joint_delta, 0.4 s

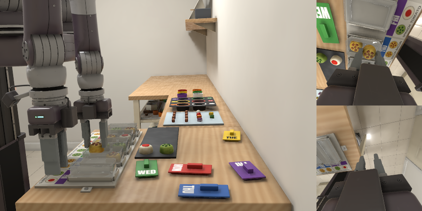R joints 47 36 44 110 0 -10 -48, 225 -369 109, 0 0 -100, 0 -100 0, 28. L joints -60 42 50 82 -2 6 -28, 224 -96 69, 0 0 -100, -100 0 0, 38. Torso joints 919. Base. Camera 487 -948 330, -9 98 -18, 100 9 -4

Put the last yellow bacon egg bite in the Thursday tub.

R500500500500501500500500 L498540503470494485508497 B500500500
